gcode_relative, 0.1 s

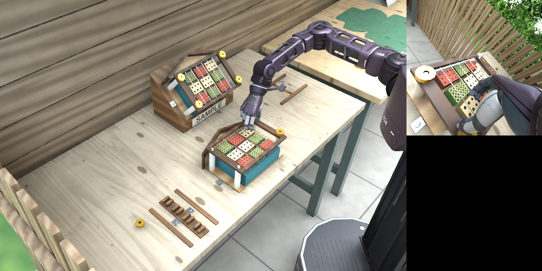R 515 -179 119, -1 0 -100, 52 85 -1, 48, tips 18 3 104, 20 63 105, 5 63 105, -9 34 55, -18 33 49. Base. Camera 718 924 1076, -1 -74 -67, -100 2 0

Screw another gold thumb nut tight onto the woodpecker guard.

G91 G1 X2.5 Y-7.2 Z-0.1 A0.0 B0.0 C0.0 S40.5
M100 (thumb) 0.4 2.0 0.1
